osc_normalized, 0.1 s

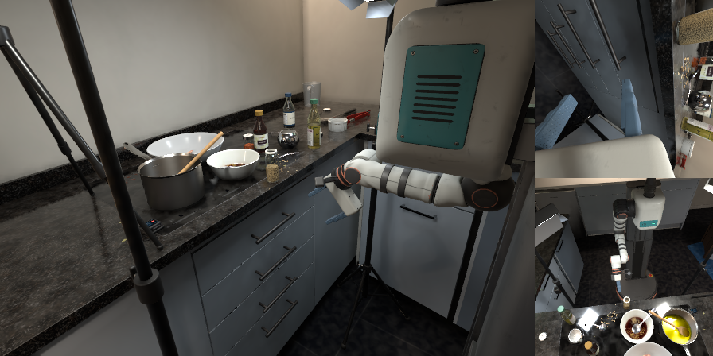R 401 -229 147, 75 2 -66, 66 -3 75, 87. Camera -32 482 598, 59 -68 -42, -77 -63 -7

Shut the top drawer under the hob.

[-0.010, 0.001, 0.002, 0.000, 0.000, 0.000, -1.00]
